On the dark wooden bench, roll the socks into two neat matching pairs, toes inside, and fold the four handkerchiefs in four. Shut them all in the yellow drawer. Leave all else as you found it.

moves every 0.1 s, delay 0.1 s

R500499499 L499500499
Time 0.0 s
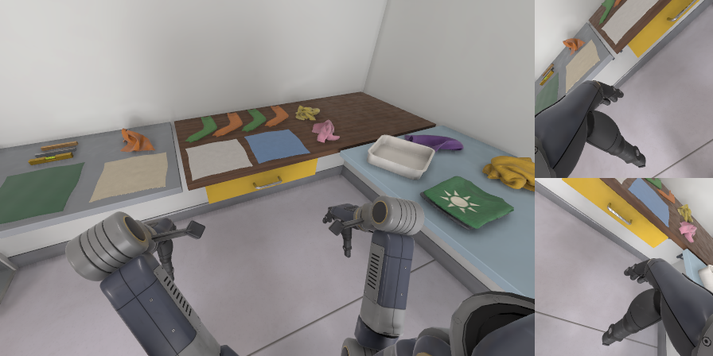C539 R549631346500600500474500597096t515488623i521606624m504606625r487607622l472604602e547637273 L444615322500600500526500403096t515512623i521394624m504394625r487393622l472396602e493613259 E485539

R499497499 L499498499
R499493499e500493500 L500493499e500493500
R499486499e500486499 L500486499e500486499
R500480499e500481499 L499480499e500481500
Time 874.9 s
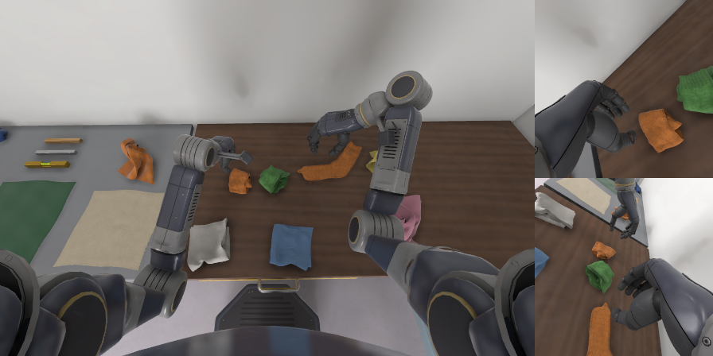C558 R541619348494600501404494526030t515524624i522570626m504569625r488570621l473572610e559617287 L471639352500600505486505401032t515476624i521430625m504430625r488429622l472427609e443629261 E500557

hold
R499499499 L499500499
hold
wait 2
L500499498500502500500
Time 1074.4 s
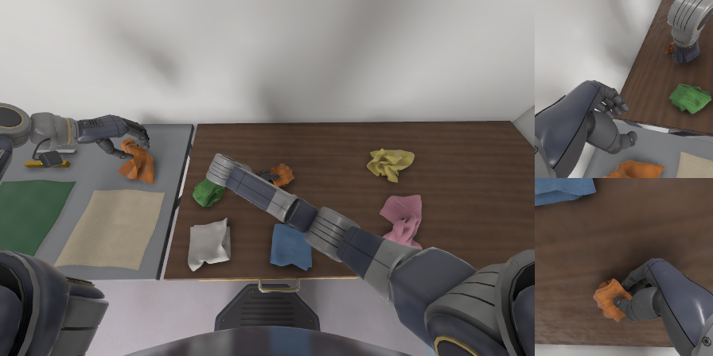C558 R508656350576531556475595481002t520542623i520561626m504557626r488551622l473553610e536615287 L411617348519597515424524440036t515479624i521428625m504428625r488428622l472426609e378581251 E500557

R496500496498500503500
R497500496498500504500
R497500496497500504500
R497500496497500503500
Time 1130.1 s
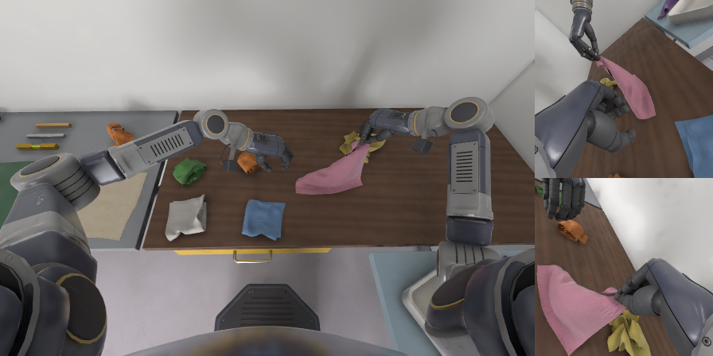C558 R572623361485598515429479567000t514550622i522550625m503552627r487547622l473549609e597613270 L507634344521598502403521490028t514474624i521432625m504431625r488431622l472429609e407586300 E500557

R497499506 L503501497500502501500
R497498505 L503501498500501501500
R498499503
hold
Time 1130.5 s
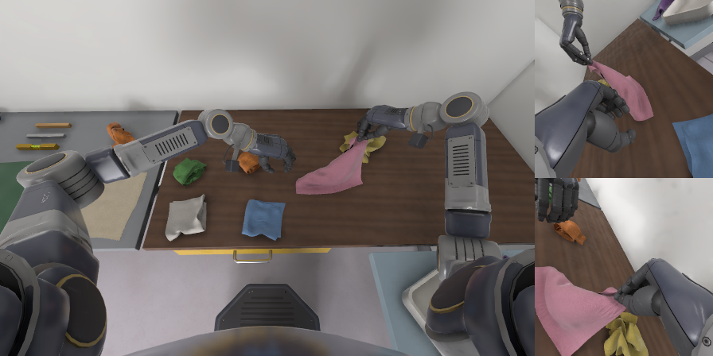C558 R571623364485598515429479567000t514550622i522550625m503552627r487547622l473549609e597612272 L509635343520598502402520492028t514474624i521432625m504431625r488431622l472429609e408586301 E500557

hold
hold
hold
R500499499499500500500
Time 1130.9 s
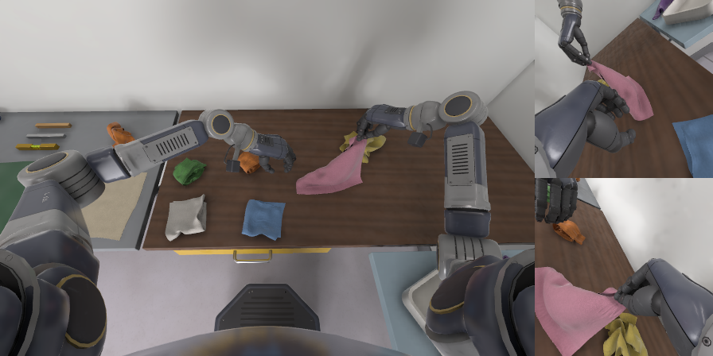C558 R571623364485598515429479567000t514550622i522550625m503552627r487547622l473549609e597612272 L509635343520598502402520492028t514474624i521432625m504431625r488431622l472429609e408586301 E500557

R499499499 L499500498
hold
L498499499
hold
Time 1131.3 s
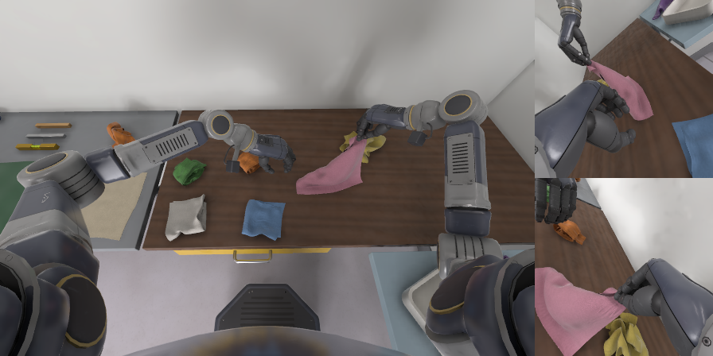C558 R571623364485598514429480567000t514550622i522550625m503552627r487547622l473549609e597611273 L509635343520598502402520492028t514474624i521432625m504431625r488431622l472429609e408586301 E500557

hold
R498501501500501499500
R497502503e502497502
R497502503499501499500
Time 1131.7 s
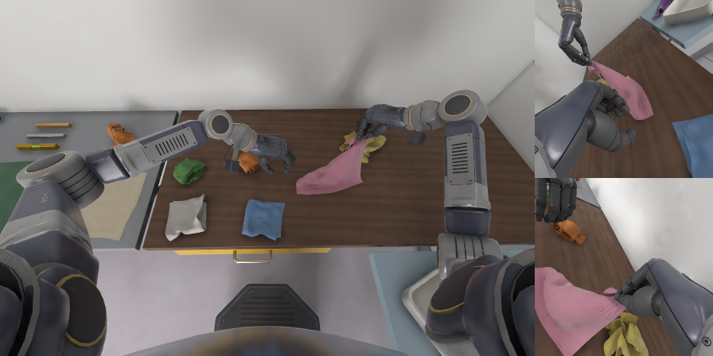C558 R571623364486598514429480568000t514550622i522550625m503552627r487547622l473549609e597611273 L509635343520598502402520492028t514474624i521432625m504431625r488431622l472429609e408586301 E500557

R498502503499501499500 L500500499
R497503504499501499500
R496503505499501499500
R496503506499501498500
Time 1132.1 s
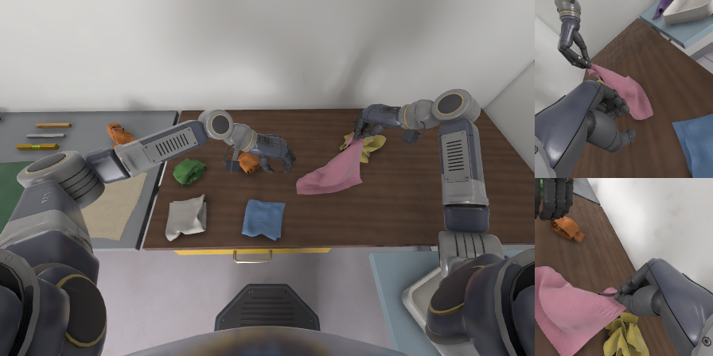C558 R570625366487598512430482569000t514550622i522550625m503552627r487547622l473549609e597610275 L509635343520598502402520492028t514474624i521432625m504431625r488431622l472429609e408586301 E500557

R496504506499501498500
R495505506499502499500
R495505506499502499500
R495506507499502498500
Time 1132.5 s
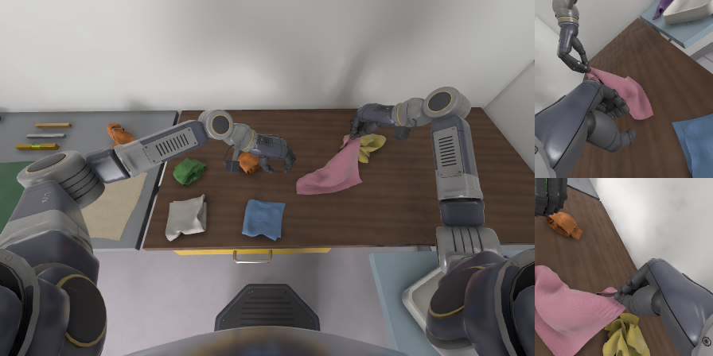C558 R568627370489599511431485571000t514550622i522550625m503552627r487547622l473549609e596609277 L509635343520598502402520492028t514474624i521432625m504431625r488431622l472429609e408586301 E500557

R495506508498502498500
R494507509498502498500
R494508509499502497500
R493508509498502497500
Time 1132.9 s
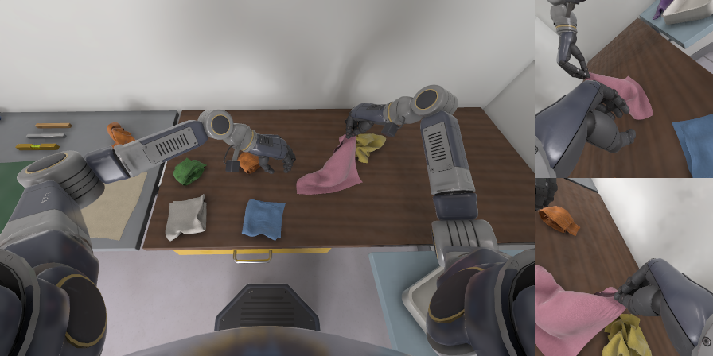C558 R566630374493599508433489573000t514550622i522550625m503552627r487547622l473549609e595608281 L509635343520598502402520492028t514474624i521432625m504431625r488431622l472429609e408586301 E500557

R494508509498502498500
R494509509498502498500
R493510509498502498500
R493510510498503497500
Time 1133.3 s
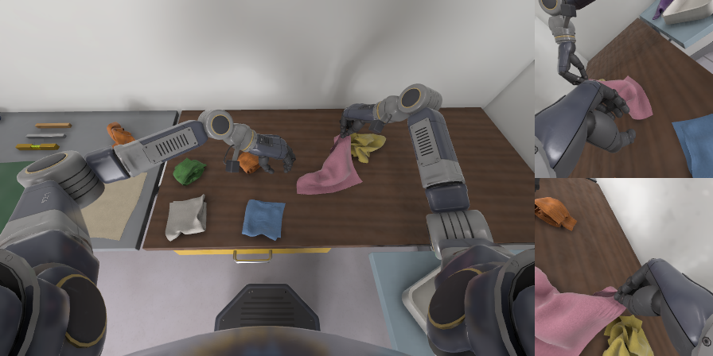C558 R564635378497600504435495575000t514550622i522550625m503552628r487547622l473549609e593606285 L509635343520598502402520492028t514474624i521432625m504431625r488431622l472429609e408586301 E500557

R493511509497503497500
R494511509497503498500
R494510509498503498500
R493510508498503498500
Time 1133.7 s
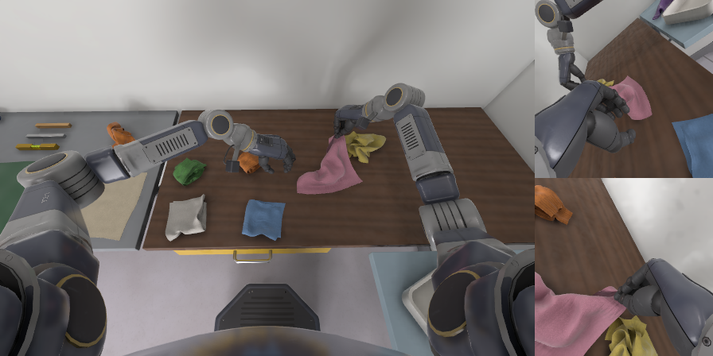C558 R561640382500600500438500578000t514550622i522549625m503552628r487547622l473549609e590604290 L509635343520598502402520492028t514474624i521432625m504431625r488431622l472429609e408586301 E500557

R493510508498503498500
R494510507497502498500
R495510507497502498500
R495510506498502498500
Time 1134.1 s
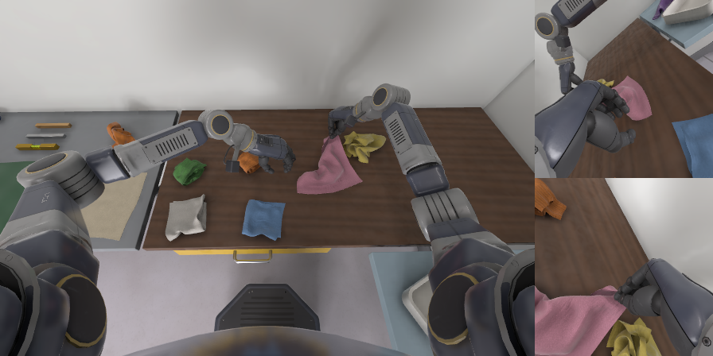C558 R559645386503600495441506580000t514550622i522549625m503552628r487547622l473549609e587602294 L509635343520598502402520492028t514474624i521432625m504431625r488431622l472429609e408586301 E500557

R495509505499502498500
R495508505499502498500
R496508505498502498500
R496507504498502499500
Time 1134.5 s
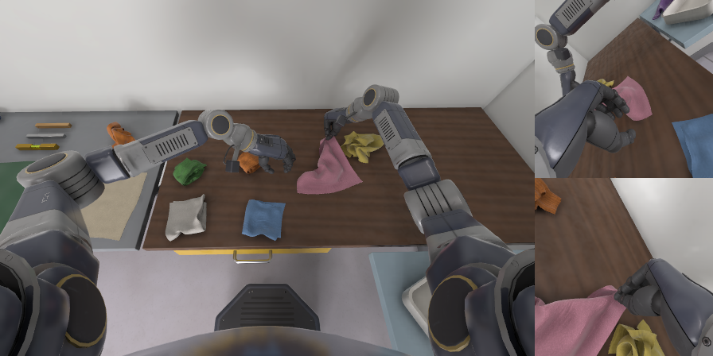C558 R557649389506600492443509582000t514550622i522549625m503553628r487547622l473549609e584600297 L509635343520598502402520492028t514474624i521432625m504431625r488431622l472429609e408586301 E500557

R496507503499502499500
R497506503499502499500
R497505502499501499500
R498504502499501499500t507532480
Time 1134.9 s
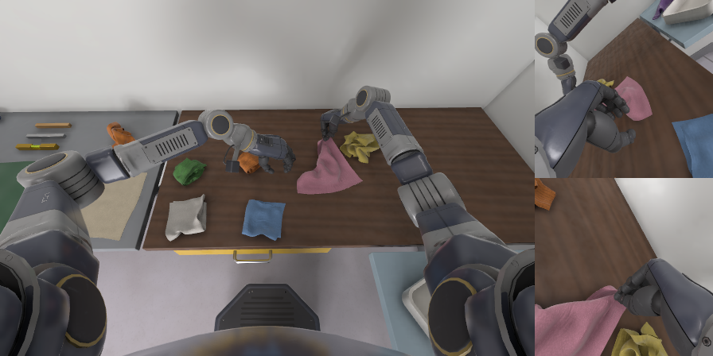C558 R556652391507599490446513583000t514550622i522549625m503553628r487547622l473549609e581599300 L509635343520598502402520492028t514474624i521432625m504431625r488431622l472429609e408586301 E500557

R498504502499501499500
R497504502499501499500
R498504501
R498502500500501499500
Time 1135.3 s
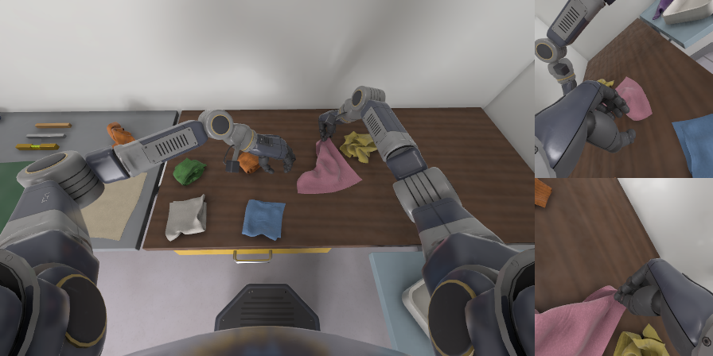C558 R555655392508599488447515584000t514550622i522550625m503553628r487547622l473549609e579598302 L509635343520598502402520492028t514474624i521432625m504431625r488431622l472429609e408586301 E500557

hold
hold
hold
hold
R500501499
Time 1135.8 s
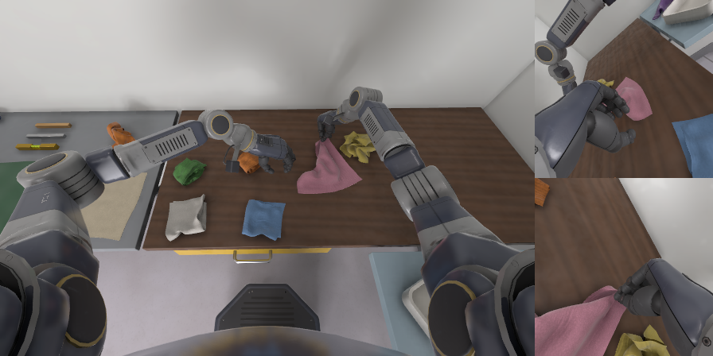C558 R555655392509599488448515584000t514550622i522550625m503553628r487547622l473549609e579598302 L509635343520598502402520492028t514474624i521432625m504431625r488431622l472429609e408586301 E500557

R500503499
R499504499
R499505499500499501500
R499506500
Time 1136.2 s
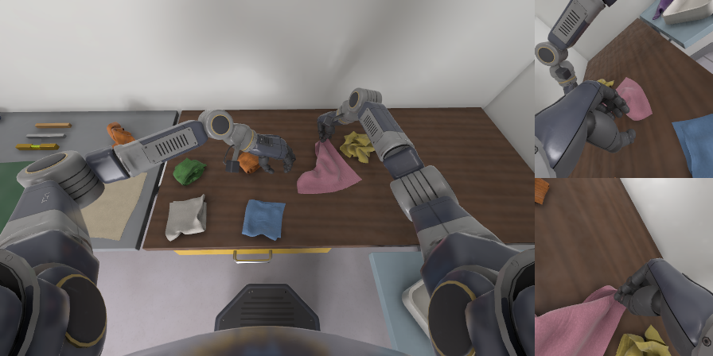C558 R554657392509599488448515584000t514550622i522550625m503553628r487547622l473549609e578598302 L509635343520598502402520492028t514474624i521432625m504431625r488431622l472429609e408586301 E500557

R499506500
R499505499
R500504499
hold
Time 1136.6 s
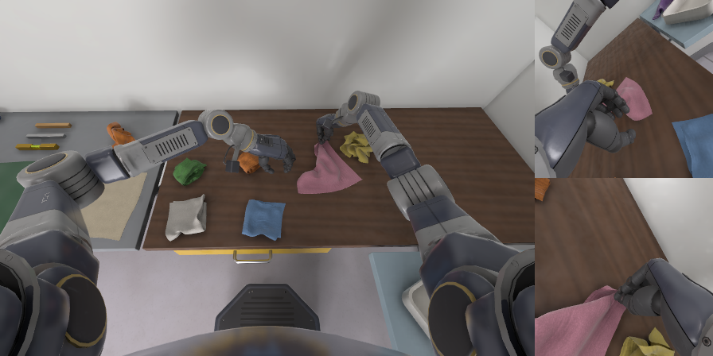C558 R554660393508599488447515583000t514550622i522550625m503553628r487547622l473549609e577598302 L509635343520598502402520492028t514474624i521432625m504431625r488431622l472429609e408586301 E500557

hold
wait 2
Ri497479489
R499498499t505520489i498489495m501491494r500505500l499505501
R499497499t502496499i499504499m500506498r500512500l499511501
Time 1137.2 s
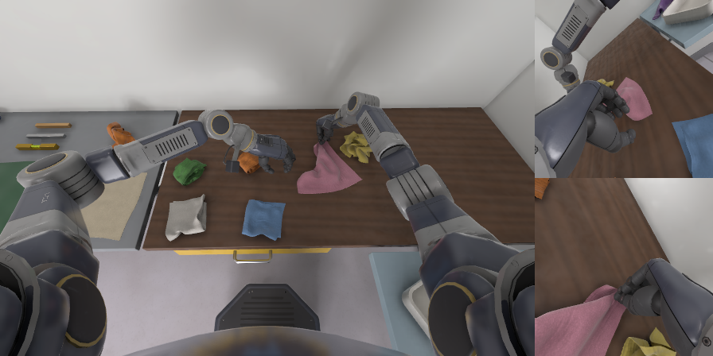C558 R554660393508599488447515583000t514551622i522550625m503553628r487548622l472550609e577598302 L509635343520598502402520492028t514474624i521432625m504431625r488431622l472429609e408586301 E500557

Rt502480502i500515500m501510497r499519500l499517501
R500497499t502474503i500514501m501512498r500515500l500512500
R500497499t502475503i500512501m501511499r500509500l501506499
R500497499500501500500t500490500i499505499m500506500l501505499
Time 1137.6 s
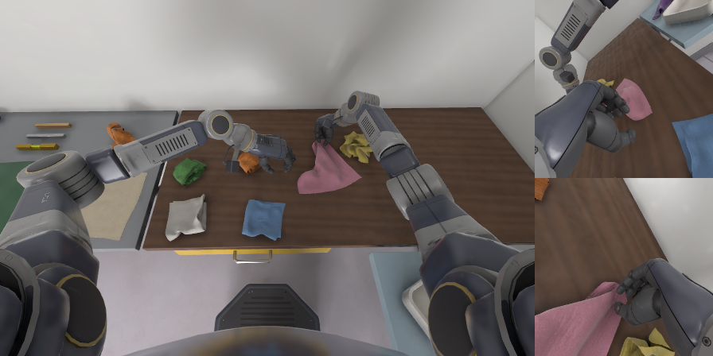C558 R554659393508599488447515583024t516527624i522566626m504566625r487566622l472566610e577598303 L509635343520598502402520492028t514474624i521432625m504431625r488431622l472429609e408586301 E500557

R500497499t500499500m500502500
Rm500499500r500501500
R499498499
hold
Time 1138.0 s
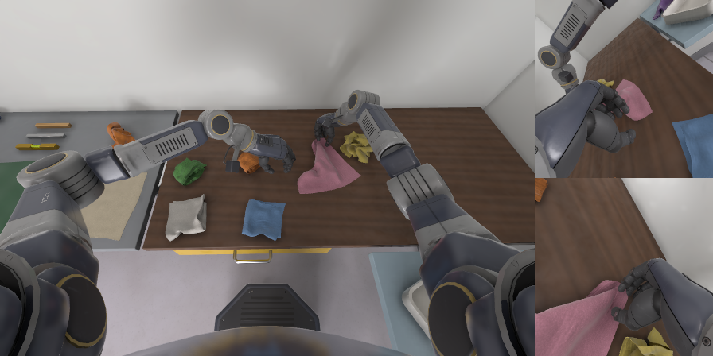C558 R554659393508599487448515584026t516526624i521567625m504568625r487568622l472570609e577598303 L509635343520598502402520492028t514474624i521432625m504431625r488431622l472429609e408586301 E500557

hold
Ri500500501
hold
R500498499 Li500499500m500499500r500501500l500501500
R501495498500499500500 L501500499500499501500t501495499i500502500m500501500
R501492497 L503500499500498501500t501499500i500501500
R502490497501499501500 L504500499500497500500t501493499i500503500
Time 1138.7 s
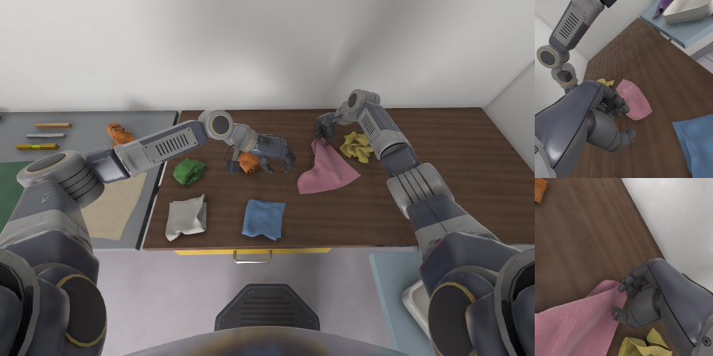C558 R554657393508599487447515583026t516526624i521567626m504567625r487568622l472570609e577598303 L509635343519598502402519491025t515472624i521432625m504431625r488432622l472430609e408585302 E500557

R502490497501498501500e506496500 L504501499500496500500t501486496i500507498m500503499e501495503
R502490496 L504501499500496501500t500503500i500499500m500499500e502494504
R502489496501498500500 L504501499500496501500t499507502i500497501m500500501e503496504
R502489496 L504502499500495501500
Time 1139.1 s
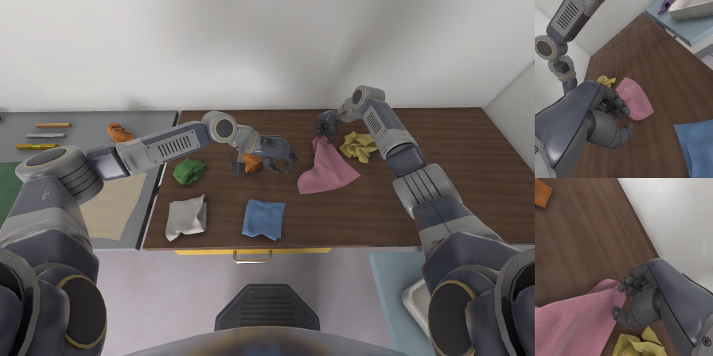C558 R555653392507599489445514583026t516526624i521567626m504567625r487568622l472570609e581597301 L511636343518598502403518485019t515467622i521435624m504433625r488432622l472430609e409583303 E500557

R503489495501498501500 L505502499500495501500
R504488494501497501500 L505502499500494501500t500501500
R504489494501497501500 L506502500500494501500
R504491493501497501500 L507503500500494502500
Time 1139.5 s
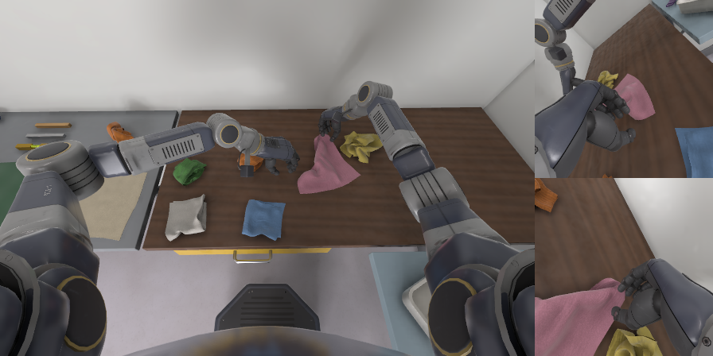C558 R557649391507599491442512581026t516526624i521567626m504567625r487568622l472570609e584598300 L513637343516599504404517477026t515473624i521432626m504433626r488432622l472430609e410581305 E500557

R504493492501497501500 L507504500500493502500
R506495491501496500500 L508504499499492501500
R507498489501495501500 L509504499499491501500e510493508
R508500485501495501500 L510505500499490502500
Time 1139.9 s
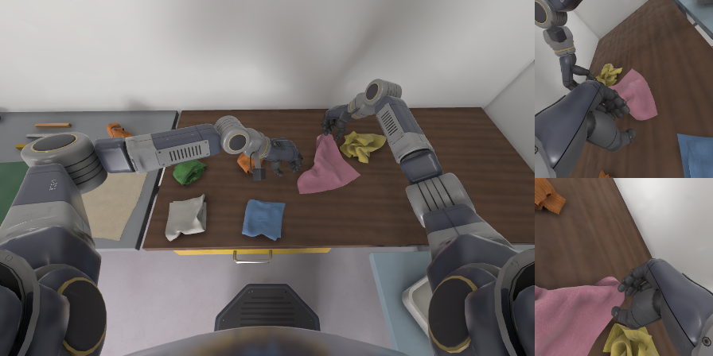C558 R559646388506600493437510577026t516526624i521567626m504567625r487568622l472570609e587600296 L516639344514599504407514466026t515473624i521432626m504433626r488432622l472430609e414578308 E500557

R510501482501494501500 L511506501499489502500
R512502477501493501500 L512507500499488502500
R514503474501493502500 L513508500499488502500
R514504472500492502500 L514509501498488502500
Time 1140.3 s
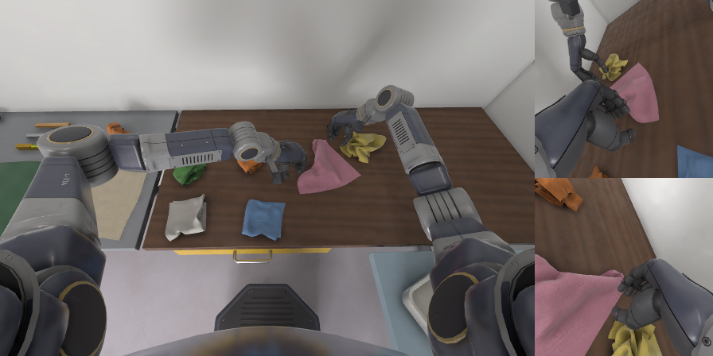C558 R564647379505600495430507571026t516526624i521567626m504567625r487568622l472570609e591605288 L521642344510599504414510451026t515473624i521432626m504433626r488432622l472430609e420579310 E500557

R515504471500492501500 L514509501498488502500
R515505470501493501500e509509477 L513510500499488502500
R514505470501493501500e508509477 L512510500499487502500
R513505473501492502500 L511510500498487502500
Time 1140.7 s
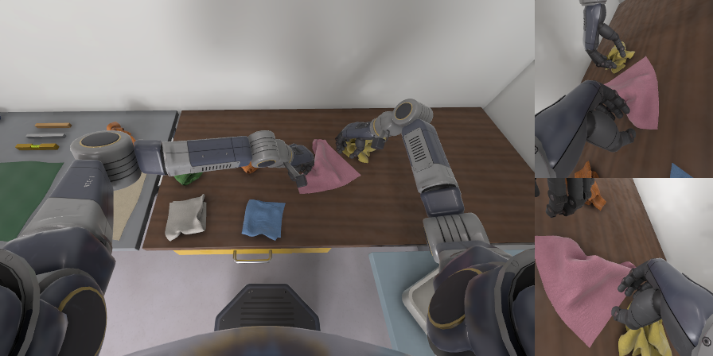C558 R571649367503600497422504563026t516526624i521567626m504567625r487568622l472570609e594610278 L527647345506600503424506436026t515473624i521432626m504433626r488432622l472430609e429585311 E500557

R511506476501492502500 L510510501498488502500
R509506481501493501500 L508509501499488502500
R506506485501493501500 L505510500499489502500e518504501
R503506490500494501500 L502509500499491502500
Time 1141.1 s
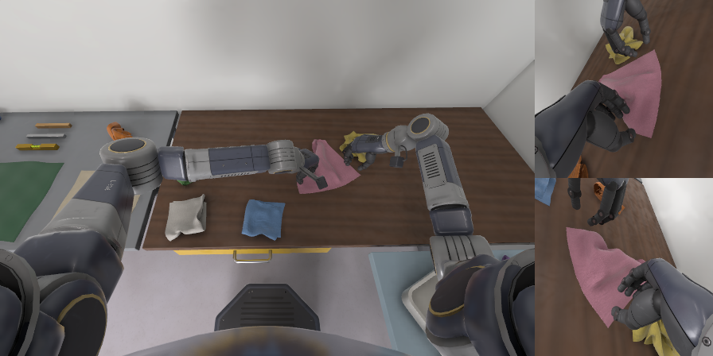C558 R575652358501600499416501554026t516526624i521567626m504567625r487568622l472570609e595613271 L532652346502600501437502422026t515473624i521432626m504433626r488432622l472430609e437588312 E500557

R501506495500496501500 L500509499499493502500
R500506498500498500500 L500508498500496501500
R499506499 L499508499
R499506499 L499507499
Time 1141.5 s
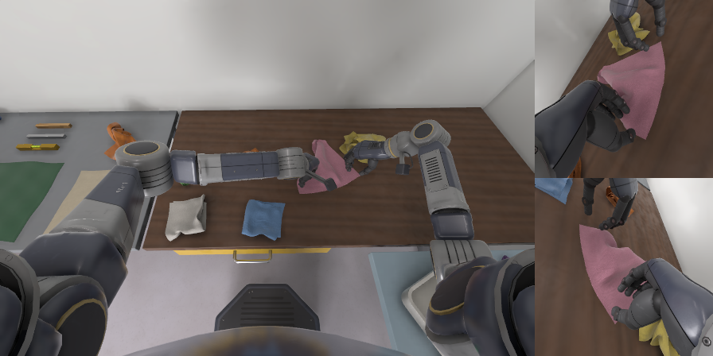C558 R576656356500600500413500549026t516526624i521567626m504567625r487568622l472570609e594614271 L532656346500600500444499417026t515473624i521432626m504433626r488432622l472430609e440590311 E500557

R499506499 L499507499
R499506499 L499507499
R499506499 L499506499
R499506499 L499505499
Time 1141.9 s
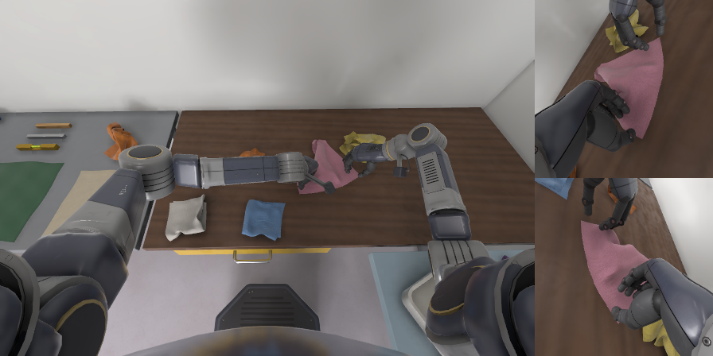C558 R576659356500600499413500549026t516526624i521567626m504567625r487568622l472570609e594614271 L532659346499600500444500417026t515473624i521432626m504433626r488432622l472430609e441592311 E500557

R499505499 L499505499
R499505499 L499505499
R499505499 L499504499
R499504499 L499504499
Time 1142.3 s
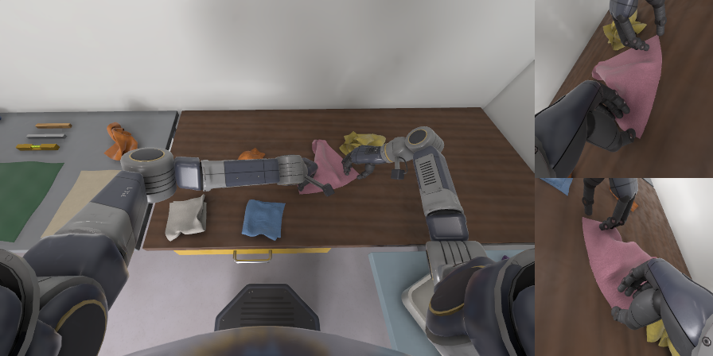C558 R576662356500600499413500549026t516526624i521567626m504567625r487568622l472570609e593615271 L532662346499600500444500417026t515473624i521432626m504433626r488432622l472430609e441593310 E500557

R499503499 L499504499
R499504499 L500503499
R500504499 L500503499
hold
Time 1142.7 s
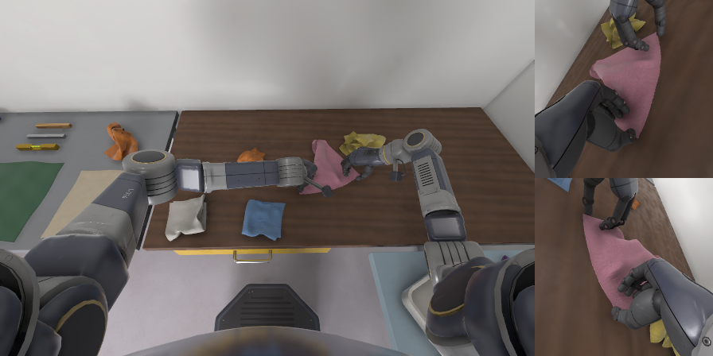C558 R576664356500600499413500549026t516526624i521567626m504567625r487568622l472570609e593615271 L532664346500600500444500417026t515473624i521432626m504433626r488432622l472430609e442594309 E500557

R499499499
hold
hold
hold
R499500499 L499501499
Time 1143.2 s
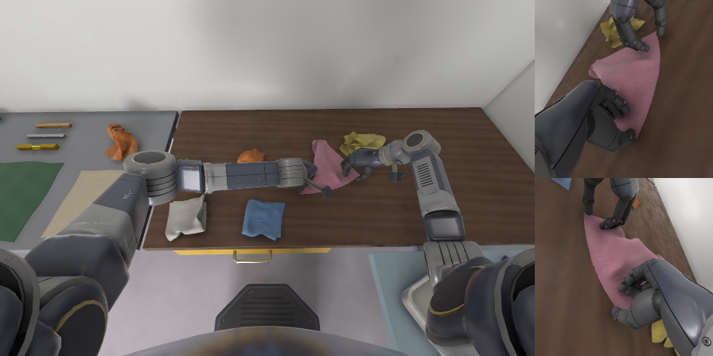C558 R576664356500600499413500549026t516526624i521567626m504567625r487568622l472570609e593615271 L532664346500600500444500417026t515473624i521432626m504433626r488432622l472430609e442594309 E500557

R499501499
R499501499 L499501499
R499501499 L499501499
R499501499 L499502499
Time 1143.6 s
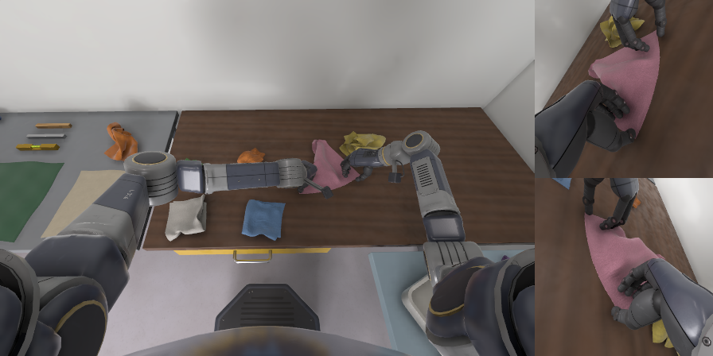C558 R576665356500600500413500549026t516526624i521567626m504567625r487568622l472570609e592615271 L532665346500600500444500417026t515473624i521432626m504433626r488432622l472430609e442595309 E500557

hold
R499502499 L499502499
Ri501501499
R500502499 L499503499
Rt499500500 Lm500499500
L498503498499500500500i501500500
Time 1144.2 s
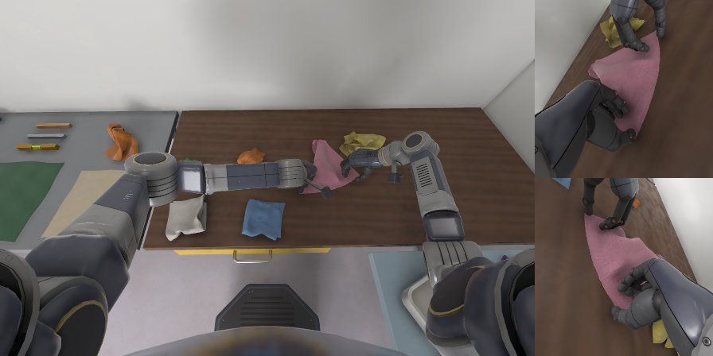C558 R576665357500600500413500549026t516527624i521567625m504567625r487568622l472570609e592615271 L532665346500600500444500417025t514474624i521433625m504433625r488432622l472430609e442595309 E500557

hold
Lt501500500
Ri500500501
Rm500500501 L499502499
R499500499 L499501499
R499499499t499499500 L499499499
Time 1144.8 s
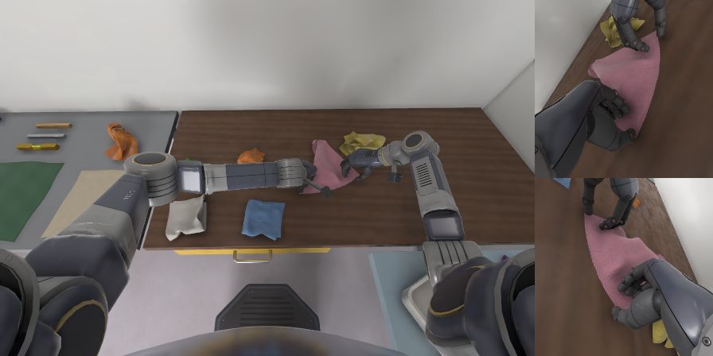C558 R576665357500600500413500549025t515526624i521567625m504567625r487568622l472570609e593615271 L532665346500600500444500417025t515473624i522433625m504433625r488432622l472430609e442595309 E500557

R499497500i499500500 L499497499i499500500
R499495500m500501500 L499495499
R499494500501499500500t500501500 L499495500500499500500
R499494500 L499495500
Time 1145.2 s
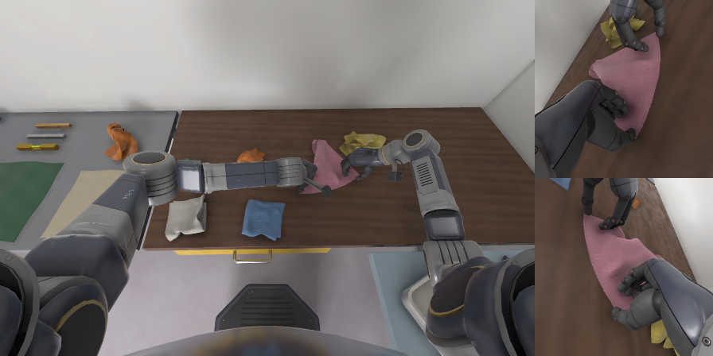C558 R576663357500600500413500548026t515526624i520567625m504568626r487568622l472570609e592615271 L532664346500600499444499417026t515473624i521433625m504432625r488432622l472430609e441594309 E500557

R498496501 L499496500
R498498502i501500500
R498500502 L499500501
R498501502 L499502501
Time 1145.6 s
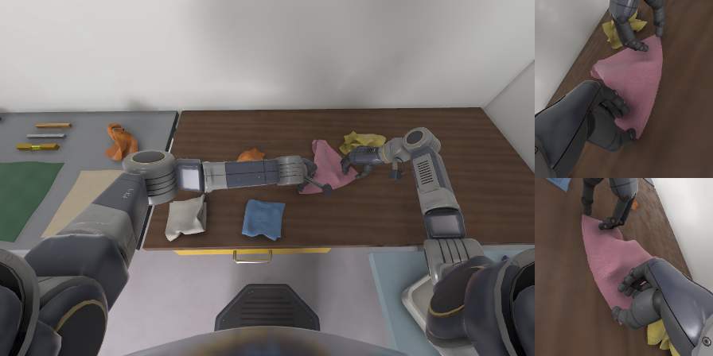C558 R576663358500600500412500548026t515527624i521567625m504568625r487568622l472570609e593615272 L532663347500600499445499417026t515473624i521433625m504432625r488432622l472430609e441594310 E500557

R498503501 L500503500
R498503501 L500503500
R498503501 L499503500
R499502501 L499502500
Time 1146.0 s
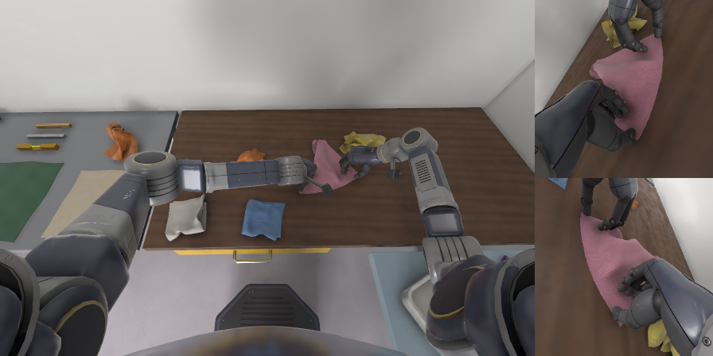C558 R575664359500600500412500548026t515527624i521567625m504568625r487568622l472570609e592614273 L532664347500600499445499417026t515473624i521433625m504432625r488432622l472430609e442595309 E500557

L499501499
R499500499
hold
Rt500499500 Lm500501500
hold
R499501499 L499501499
hold
R499502499t501499500 L499502499
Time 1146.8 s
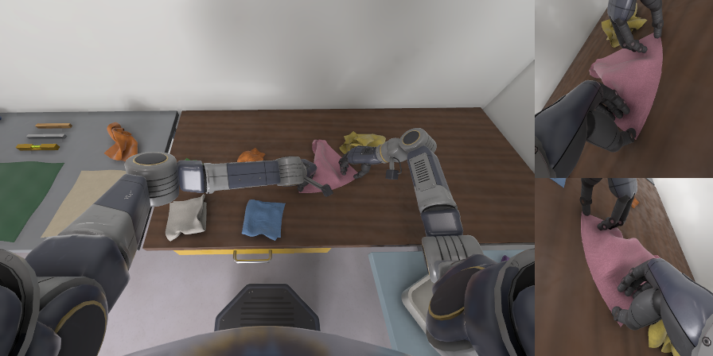C558 R575665359500600500412500548026t515526624i521567625m504568625r487568622l472570609e592614274 L532665347500600500445500417025t515473624i521433625m504433625r488432622l472430609e442595309 E500557

Ri499501500
Li501499500
R499503499
L499502499t499500500m500499500
Rt501500501 L499503499i500499501
hold
R500502499 Lt500501501
Ri501500500
L499503499
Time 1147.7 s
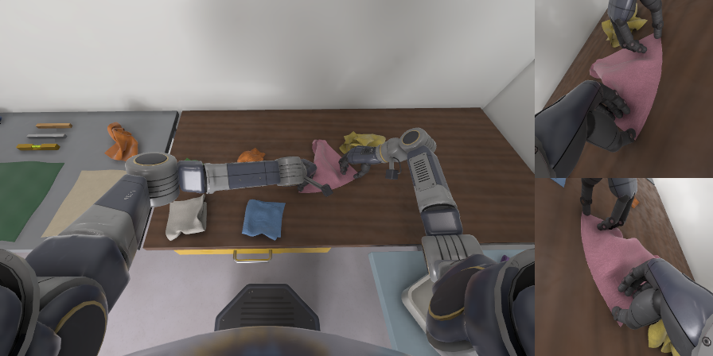C558 R575665360500600500412500548025t515527625i521567625m504568625r487568622l472570609e592614274 L532665348500600500445500417025t515473625i521434626m504432625r488432622l472430609e442595310 E500557

hold
L499503499i500498500
Lt500501499
Rt500498500 L499501499
L499499499
L500497499
L500496500t501497500i500501500r500505500l500506500
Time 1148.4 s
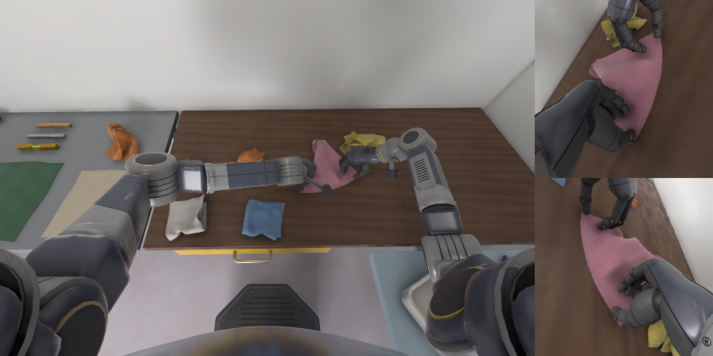C558 R575665360500600500412500548026t515527624i521567625m504567625r487568622l472570609e592614274 L532665348500600499445499417027t515474624i521432625m504432625r488432622l472430609e442595310 E500557

R499502498 L501495499t501491499i500505499m500502500
Ri499500500 L501495499t501486497i500508498m500503499
L501496499t500503501i500499500m500500501r500496500l501496500
L501498500m500499501
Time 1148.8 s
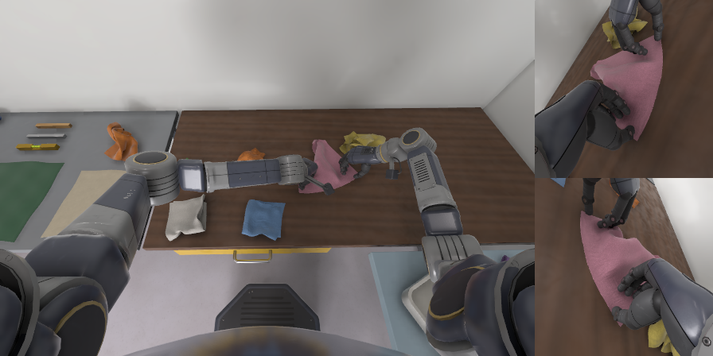C558 R575665359500600500412500548026t515526624i521567625m504567625r487568622l472570609e592614274 L533663347500600499445499417013t516464622i521438624m504434625r488437622l472435609e443594310 E500557

L502500500l500496500
L503502500r500499500
L502503499
L502503499501500500500
